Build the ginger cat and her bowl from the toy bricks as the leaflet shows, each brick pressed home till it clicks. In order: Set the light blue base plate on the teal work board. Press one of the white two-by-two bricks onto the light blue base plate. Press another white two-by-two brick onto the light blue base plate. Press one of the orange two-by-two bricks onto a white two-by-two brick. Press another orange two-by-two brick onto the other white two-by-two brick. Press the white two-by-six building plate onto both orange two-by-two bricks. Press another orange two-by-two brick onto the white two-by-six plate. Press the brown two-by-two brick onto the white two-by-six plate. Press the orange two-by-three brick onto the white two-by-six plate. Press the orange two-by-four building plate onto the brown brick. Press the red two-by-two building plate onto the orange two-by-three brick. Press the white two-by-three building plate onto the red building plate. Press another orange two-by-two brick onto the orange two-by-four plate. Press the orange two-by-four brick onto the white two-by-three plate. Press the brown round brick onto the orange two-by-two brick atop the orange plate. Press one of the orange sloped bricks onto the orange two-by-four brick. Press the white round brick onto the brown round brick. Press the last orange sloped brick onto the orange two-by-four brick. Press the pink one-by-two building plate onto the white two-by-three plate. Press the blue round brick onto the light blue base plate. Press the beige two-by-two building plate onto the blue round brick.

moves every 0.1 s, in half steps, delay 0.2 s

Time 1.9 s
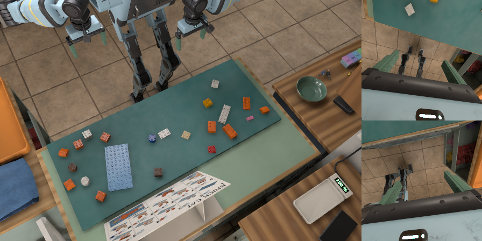C562 R422730448501600500417501444110e354705471 L520742472500600499417499444110e575705522

hold
B501499500
B503495499
B506490499
B509486498
B512481497
B515477497
B517474497
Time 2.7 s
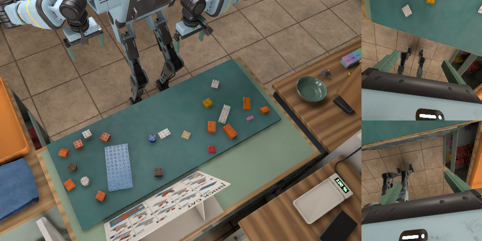C562 R420730443501600500417500444110e351705465 L517742466500600499417499444110e572705515

B518471496
B520468496
B522466496
B523464495
B523464495
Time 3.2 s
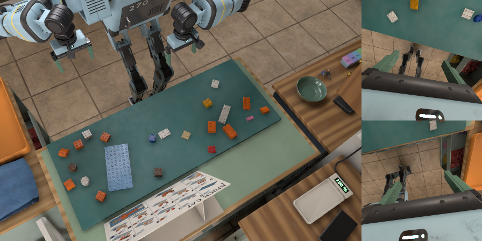C562 R409729424501600500416501446110e341705448 L507742446500600499416499445110e563705495

B523464495
B523464495
B522465495
B521466496
B520469496
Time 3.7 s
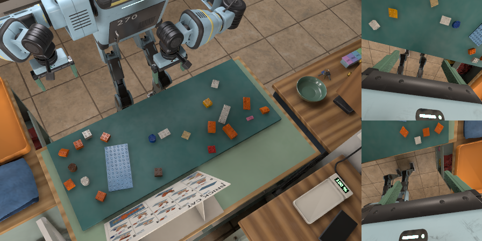C562 R398730405501600500415501447110e330705429 L496742425500600499415499447110e552705472

B518472496
B516475496
B513478497
B511483498
B508487498
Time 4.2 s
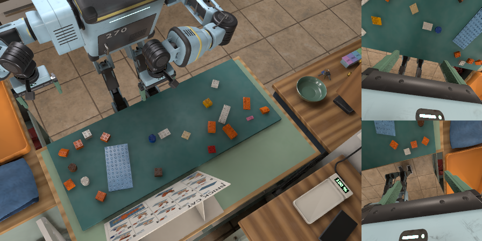C562 R388730389501600500414501449110e320705415 L486742407500600500414500448110e544705454

B505492499
B503496500
hold
hold
hold
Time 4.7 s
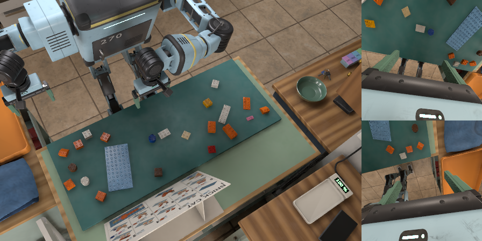C562 R385730384501600500414501449110e318705410 L483742402500600499414500448110e541705449

hold
hold
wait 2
R500500500500502500500
R498502498
R496502496500504498500
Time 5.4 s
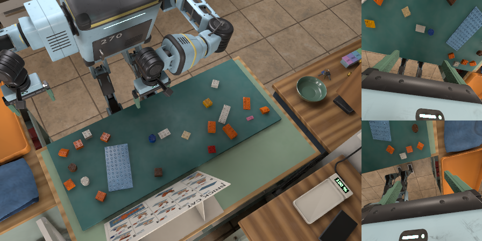C562 R385730384501600500414501449110e318705411 L483742402500600499414499448110e541705449

R496502496502504498500
R496504494502506498500
R496506494500508498500
R494506494500508498500
R491506493502508498500e494508504
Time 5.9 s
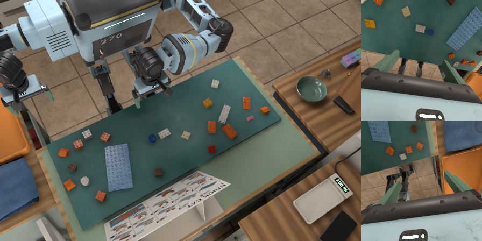C562 R384731382503600500411502454110e317706412 L483742402500600499414499448110e541705449

R491508491502510498500e496510504
R491508491502510498500e496512506 Le498502500
R491510491502510496500e495512508
R491512491502512496500e493510511
R491516491504512496500e495516508 Le500502500
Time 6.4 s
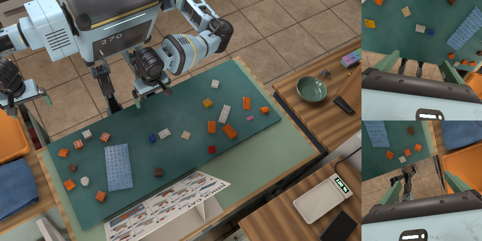C562 R381732380505600501408505461110e316708414 L483741402500600499414499449110e541706449

R491514489504514494500e497518510
R491516489504514494500e499520510
R493520491504514494500e497520510
R495522488504514494500e499522508
R495524488506514494500e500526506
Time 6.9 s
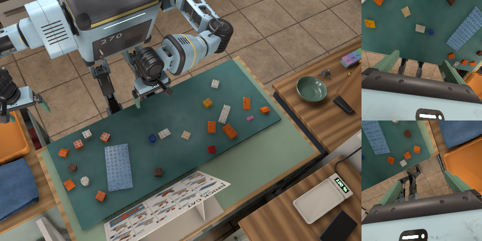C562 R379737377510599504404511473110e315713417 L483742402500600499414499448110e541706449

R497526488505514492500e500528506
R501528488505512492500e502528504
R503532488507512491500e504532502
R507530487507512489500e506534502
R511536489507512491500e506534500
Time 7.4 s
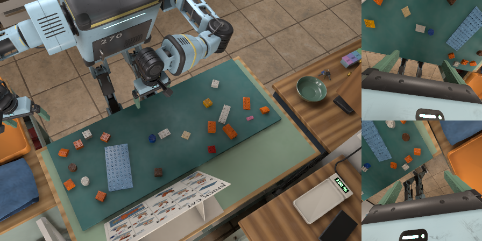C562 R378744374518598508403519487110e315721418 L483742402500600499414499448110e541706449

R515534489507510491500e510534495
R519536488507510491500e513538493
R525536488507508491500e515538491
R529538490507506491500e517534489
R535536487507506491500e521536486
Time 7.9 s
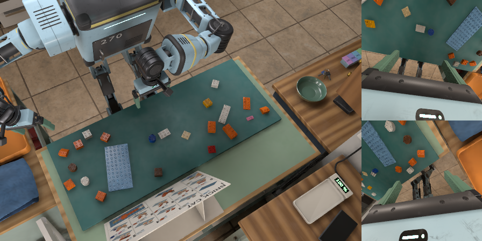C562 R382754371527595513404528499110e318731416 L483742402500600499414499448110e541706449

R539534489507504491500e525536482
R543534491507502491500e527536480
R549534490508502493500e530534478
R553530490506500496500e532528473
R556530492506498496500e534524471
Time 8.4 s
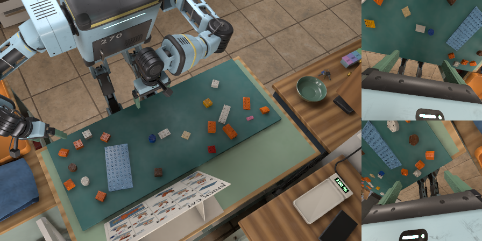C562 R394765367535591520406535506110e325740411 L483742402500600499414499448110e541706449

R558528493506498496500
R560522493504496498500
R560522495502496500500e538514469
R560520495502494500500e538506467
R560516495500494502500e539502465
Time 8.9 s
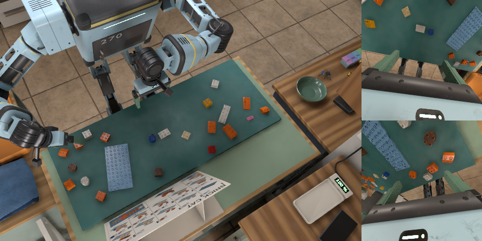C562 R409772366536590525407536505110e336746402 L483742402500600499414499448110e541706449

R560514497500494502500e539500465
R556512498498492502500e540498467
R554510498496492504500e540494467
R552508496496492506500e540488467
R548508496494492506500e538484469
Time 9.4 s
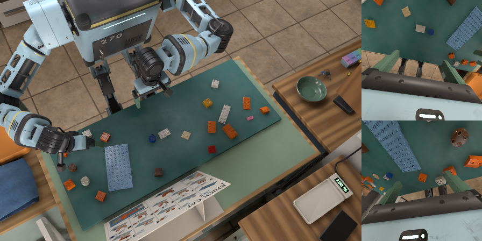C562 R425776365532591527406534499110e347746393 L483742402500600499414500448110e541706449

R544504495492494507500e536482471
R540504495493494509500e536480471
R536504493493494509500e536478471
R533502491491494509500e532476473
R529500492491494509500e530474476
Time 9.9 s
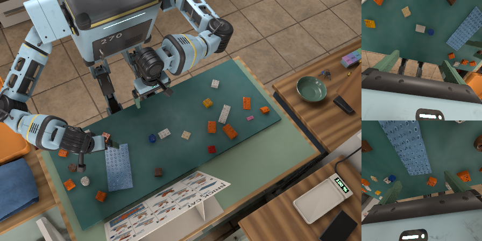C562 R438778363522595523404525490110e358740384 L483742402500600499414499448110e541706449

R525500490491494509500e530474480
R521500488491496509500e527474482
R517498489489496509500e525474482
R515498489489496509500e523474484
R513496487491498509500e521474486
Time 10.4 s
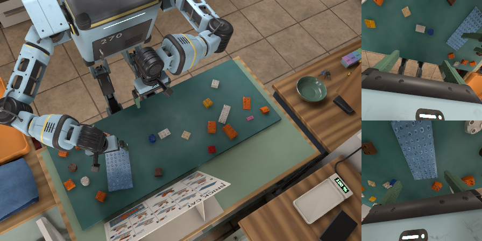C562 R444778360514598516403516484110e366733378 L483742402500600499414499448110e541706449

R511498485491498509500e519474488
R507498487491498507500e517474489
R505496488491498507500e513478491
R503496488492498507500e513482493
R503496488494500504500e512484495
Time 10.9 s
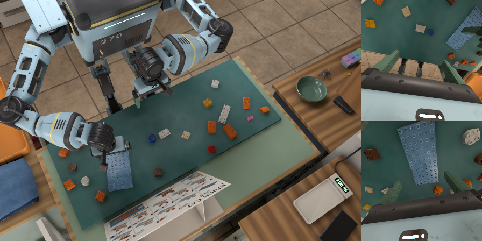C562 R447777356505600506402506480110e371726375 L483742402500600499414499448110e541706449

R503496490494500504500e510484495
R501498492494498504500e508488495
R502498494e504492498
R502498496496500502500e504492498
R502498496
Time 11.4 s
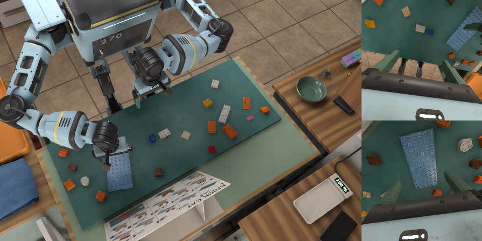C562 R448776354501600501402501479110e374723374 L483742402500600499414499448110e541706449

hold
hold
hold
R498510500 L509506507500498500460e513484509
R500524502 L521514516500494500460e528478520
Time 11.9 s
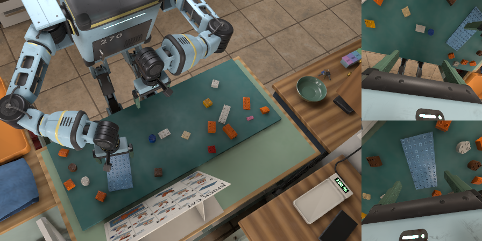C562 R448776353500600500402500479110e374722374 L483742402500600499414499448110e541706449

R500542502 L539524531500488500460e545496531
R500552502 L556536544500482500460
R500544502 L568546555500478500472
R502526500 L575548560500476500500
R500514500 L577552564502476500500
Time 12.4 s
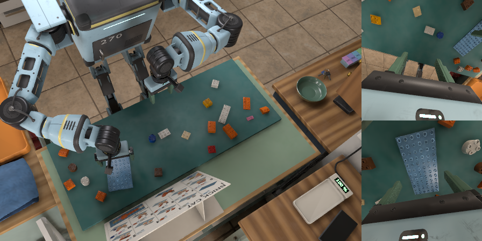C562 R448786353500600500402500479110e375726375 L495750412500600499422499437070e555707460

L579552564502474500500
R500500500 L577550564500474500500
L577552564500476500500
L577552564502476500500
R500500500502500500500 L579552564502474500500
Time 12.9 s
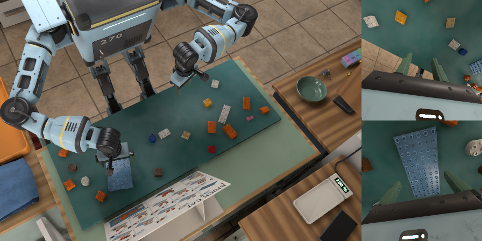C562 R448788353500600500402500479110e375727375 L517764430500600499439499421049e572716484

L579550564500474500500
L577550564500476500500
L577552564502476500500
L577552562502476500500
L571546557500478500500
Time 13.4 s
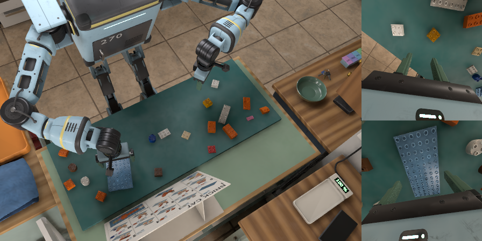C562 R448788354500600501402500479110e375727375 L538779448500600500460500408049e579721513

L560540549500480500500
L543528535500486498500
L526516520500492498500
L511508509
hold
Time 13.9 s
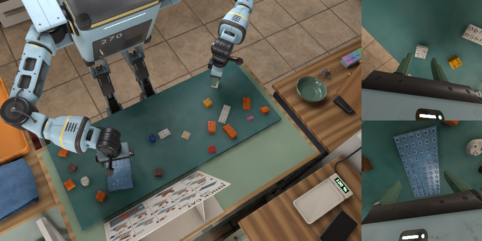C562 R448788353500600501402500479110e375727375 L553788460500600500476500403049e579720531

L500500500
hold
R500502500
R498508498500502500500
R498518494
R497530492500504500500
R497538492
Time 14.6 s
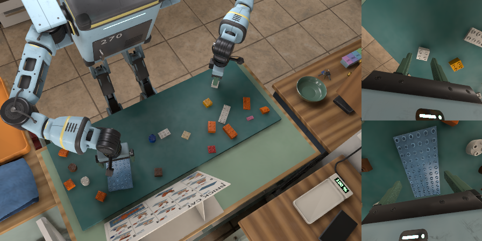C562 R448790353500600501402500480110e375728375 L553788460500600500475500403049e579720531

R498534494500502500500
R500522498
R500512500
hold
hold
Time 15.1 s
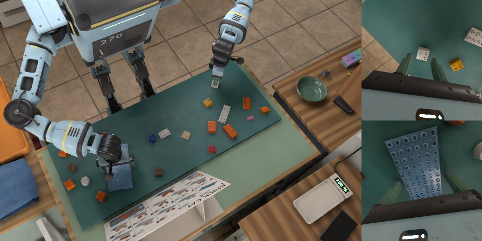C562 R447797352500600501402500482110e376731376 L553788460500600500475500403049e579720531

R500500500500500500473
hold
hold
hold
hold
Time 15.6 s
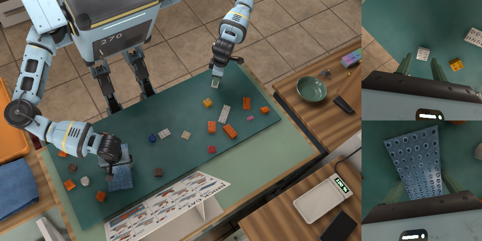C562 R447798352500600501402500482095e376731376 L553788460500600500475500403049e579720531

hold
R500484502
R504468506
R524464530500496500500
R549468558500490500500
R567480581500488500500
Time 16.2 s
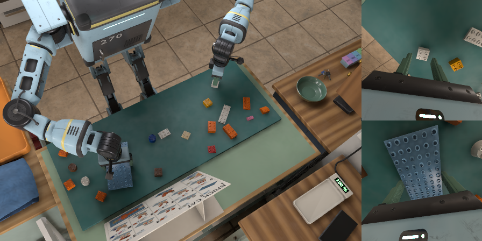C562 R451792356500600501402500480094e376730375 L553788460500600500475500403049e579720531

R575492592500488500500
R578498598500486500500
R578500598500486500500
R580500596500486498500
R580498596502486498500
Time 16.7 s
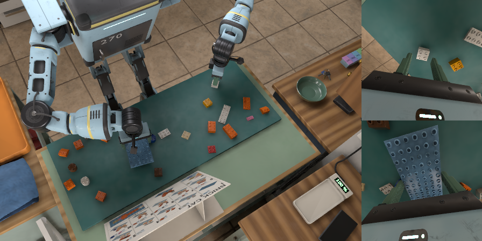C562 R472790382500600500405500468094e394732375 L553788460500600500475500403049e579720531

R578498598502486500500
R578498598500486500500
R580498596500486498500
R578498594500486498500
R571500587500488500500
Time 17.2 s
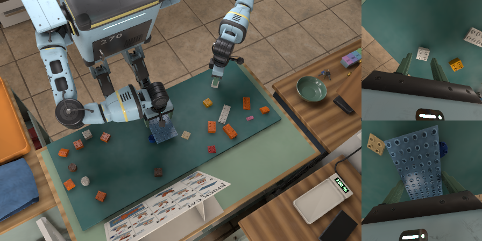C562 R494790409500600500411500455094e420735382 L553788460500600500475500403049e579720531

R562504575500490500500
R542516551502492498500
R522528528 L500500500
R509530511
R502526504
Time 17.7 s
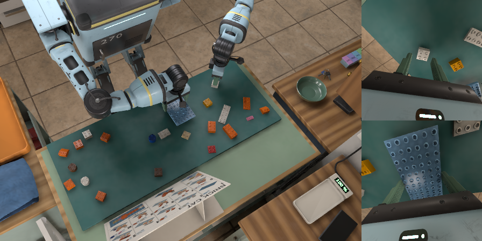C562 R507795424500600501414501449094e436737393 L553788460500600500475500403049e579720531

R500518502500498500500
R500510500
R500504498
hold
hold
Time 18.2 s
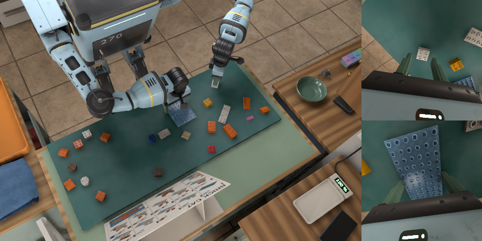C562 R507798424500600501415501448094e437739394 L553788460500600500475500403049e579720531

R500502500
R500506500
hold
hold
hold
R500502500500500500516
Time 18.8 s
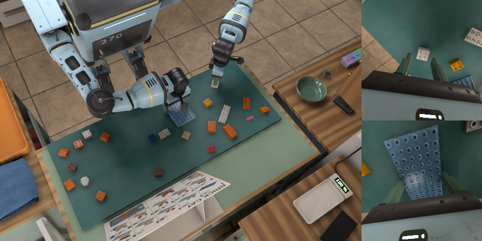C562 R507798424500600500415500448094e437739394 L553788460500600500475500403049e579720531

hold
R500500500
hold
hold
hold
hold
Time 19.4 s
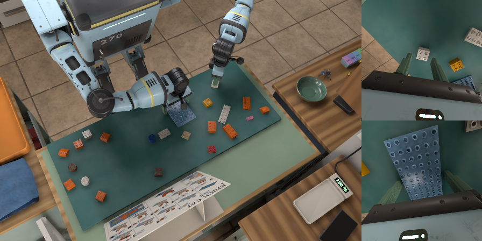C562 R507799424500600500415500448110e437739394 L553788460500600500475500403049e579720531

R500486500 L500508498
R494474498500504500460 L500516496500502500500
R471466486500516500460 L500524494
R442466474500528500460 L500530496
R415476465500540500462 L500526498
R399490460500548502500 L500518500500502500470
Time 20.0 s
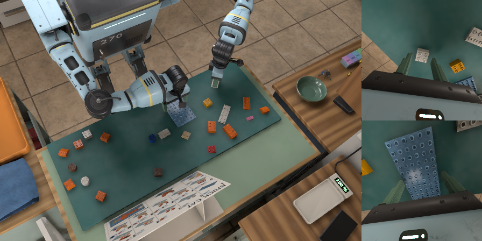C562 R502793422500600500410500456080e431737389 L553792459500600500475500403049e579722529

R392498456502552502500 L500510500
R392498456502552502500 L500504500500500500500
R392498456500552502500 L500500500
R392498456500552502500
R392500456500552502500
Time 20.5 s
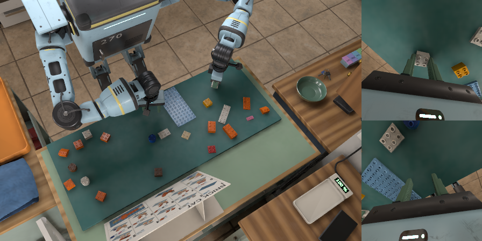C562 R474790411501600500400501501049e401739378 L553796459500600500474500403031e578723529

R394498456500552502500
R392498456500552502500
R392498456500550502500
R394498456502550502500
R396496458500552502500
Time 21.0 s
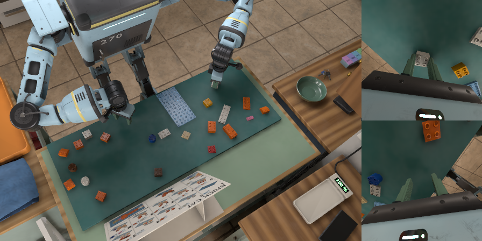C562 R441789397500600500415500553049e366735379 L553796459500600500474500403031e578723529

R403498461500548502500
R415498467500540502500
R442498474500528500500
R465500485500518500500
R483500493
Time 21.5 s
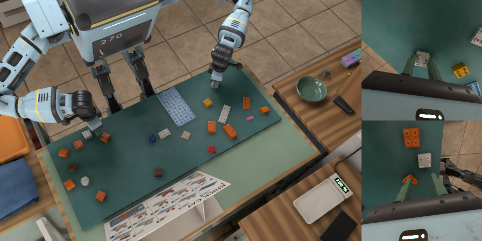C562 R417788388501600500443500582049e340726389 L553796459500600500474500403031e578723529

hold
hold
L500488498
L494476494500502500500
L468476478500514500500
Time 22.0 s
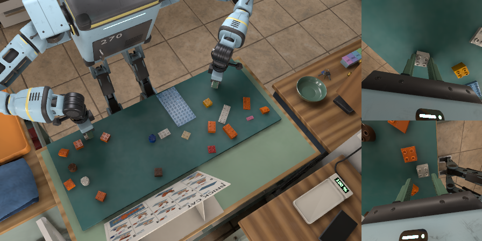C562 R415788387500600500446500584049e338725390 L553795459500600500474500403031e579723529

L441484459500528500500e501506436
L421488444500536500500
L411488435500542500500
L407492435500544500500
L409490437500542500500
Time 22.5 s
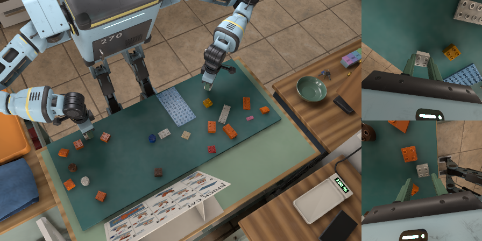C562 R415788387500600500446500584049e338725390 L539790449500600500453500412031e578726510

L409488437500542502500
L409490437500542502500e457504393
L417494442500538500500
L432498451498532500500
L458510471498520500500
